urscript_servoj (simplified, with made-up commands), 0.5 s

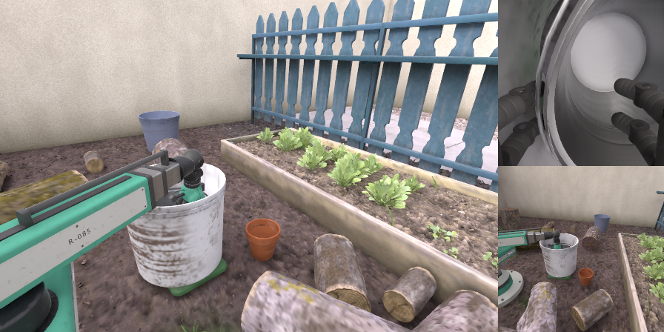R joints -32 39 52 8 -87 -73, 527 337 274, -3 14 -99, -25 96 14, 62, tips 19 -39 146, 18 39 147, -18 38 146, -18 -39 146. Torso joints 188. Camera 222 -512 849, 51 77 -38, 84 -55 1
servoj([-0.5586, 0.039, 0.052, 0.1319, -1.5207, -1.2731])
rq_move(130)
set_thumb([0.019, -0.039, 0.146])
set_index([0.018, 0.039, 0.147])
set_middle([-0.018, 0.038, 0.146])
set_ring([-0.018, -0.039, 0.146])
set_torso([0.188])

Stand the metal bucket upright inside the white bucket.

servoj([-0.5596, 0.039, 0.052, 0.1296, -1.5213, -1.2721])
rq_move(133)
set_thumb([0.019, -0.038, 0.147])
set_torso([0.246])
